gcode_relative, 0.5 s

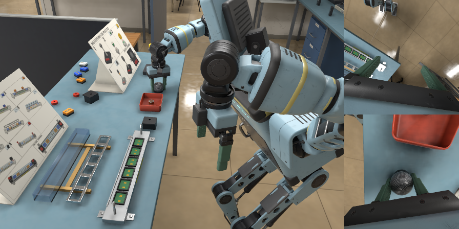R 351 -504 878, 1 0 -100, 100 5 1, 50. L 440 345 1174, 0 0 -100, 0 100 0, 110. Base. Camera 679 820 1604, -25 -80 -55, -96 28 1

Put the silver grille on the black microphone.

T1 G91 G1 X-0.5 Y-3.6 Z27.8 A-0.2 B-0.1 C0.3 S40.1
